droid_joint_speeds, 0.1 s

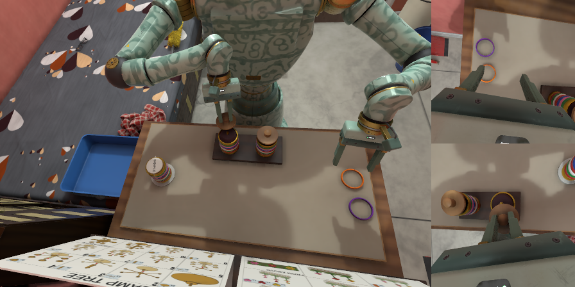R joints 92 32 -83 137 101 -120 -51, 412 -78 159, 40 10 -91, 23 -97 0, 22. L joints 57 55 -37 117 93 -112 -107, 542 295 150, 43 -5 -90, -13 -99 0, 78. Torso joints 244. Base. Camera 829 23 785, -45 -17 -88, -13 98 -12

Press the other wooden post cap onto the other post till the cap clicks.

[-0.08, -0.07, 0.10, -0.35, -0.10, 0.10, -0.36, 0.90, 0.00, 0.00, 0.00, 0.00, 0.00, 0.00, 0.00, 0.29, 0.000, 0.000, 0.000, 0.00]
